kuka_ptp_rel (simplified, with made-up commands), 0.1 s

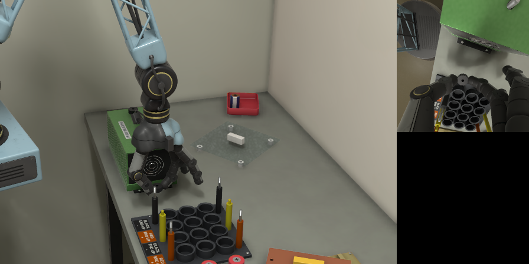R joints 26 23 5 141 -7 17 -16, 441 -144 69, 0 0 -100, 100 3 0, 20, tips 0 -23 175, 30 96 176, 0 20 177, -30 97 175. Torso joints 541. Base. Camera -179 -1329 922, 46 75 -47, 86 -52 2

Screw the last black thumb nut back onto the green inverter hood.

PTP_REL {A1 -0.35, A2 -2.86, A3 0.44, A4 -0.32, A5 1.04, A6 3.01, A7 0.84}
GRIP(5.5)
SET_ring({ring_x 0.0, ring_y -2.0, ring_z 0.6})
